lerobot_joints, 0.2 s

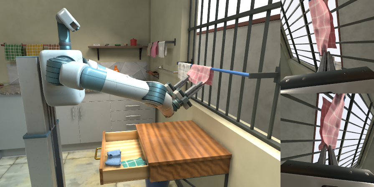R joints 78 17 -114 79 -50 -91 37, 836 -88 1176, 80 -1 61, -61 0 80, 8. L joints 67 24 -93 81 -65 -77 31, 839 123 1178, 79 0 61, 61 0 -79, 2. Torso joints 773. Base. Camera 303 -1086 1372, 15 96 -23, 99 -16 -1
{"right_j1.pos": 78.4, "right_j2.pos": 17.4, "right_j3.pos": -114.5, "right_j4.pos": 79.1, "right_j5.pos": -50.0, "right_j6.pos": -91.3, "right_j7.pos": 37.1, "right_grip.pos": 7, "left_j1.pos": 66.8, "left_j2.pos": 24.0, "left_j3.pos": -93.3, "left_j4.pos": 80.5, "left_j5.pos": -64.9, "left_j6.pos": -77.4, "left_j7.pos": 31.4, "left_grip.pos": 1, "t1.pos": 772.7, "forward.pos": 0.0, "left.pos": 0.0, "turn_left.pos": 0.0}

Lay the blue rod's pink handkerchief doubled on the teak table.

{"right_j1.pos": 82.2, "right_j2.pos": 21.8, "right_j3.pos": -113.2, "right_j4.pos": 93.0, "right_j5.pos": -43.2, "right_j6.pos": -91.0, "right_j7.pos": 29.4, "right_grip.pos": 7, "left_j1.pos": 67.8, "left_j2.pos": 28.6, "left_j3.pos": -91.6, "left_j4.pos": 94.2, "left_j5.pos": -55.9, "left_j6.pos": -76.5, "left_j7.pos": 20.8, "left_grip.pos": 0, "t1.pos": 772.4, "forward.pos": 0.0, "left.pos": 0.0, "turn_left.pos": 0.0}
